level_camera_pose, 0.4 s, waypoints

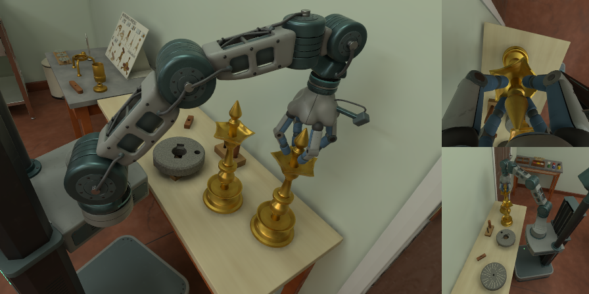R 227 385 518, -1 100 0, -100 -1 -1, 40, tips 0 -30 157, 30 0 157, 0 30 157, -29 0 157. Base. Camera 698, 6 61 79, 100 -10 0
R557596380499600500400499499040t500500500i500500500m500500500r500500500 B500500500

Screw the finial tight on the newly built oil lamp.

R557596379499600500401499486040
